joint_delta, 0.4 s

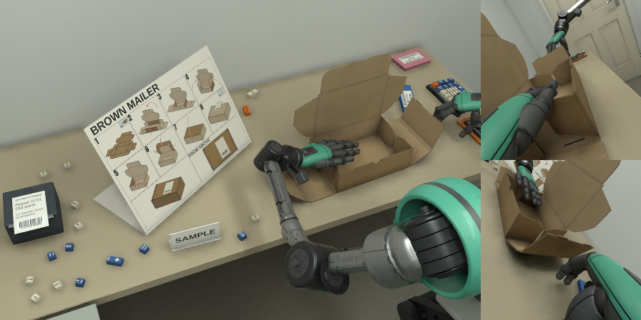R joints 25 77 -33 105 111 -36 -48, 494 -279 49, 17 21 -96, 64 72 27, 60, tips 15 9 125, 24 84 126, 6 84 125, -10 40 66, -21 39 60. L joints 40 25 -25 73 95 -81 -68, 512 93 6, -13 -42 -90, -14 90 -41, 26, tips 50 -106 74, 26 -141 101, 5 -153 102, -18 -145 98, -40 -121 87. Torso joints 231. Base. Camera -314 752 1089, 64 -31 -70, -43 -90 0

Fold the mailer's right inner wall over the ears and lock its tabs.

R500433511476525475422499t500500500i500500499m500501500r500500500l500500500 L502496497487499498499501t499500501i500497496m500500501r500500500l500499499 B500500500
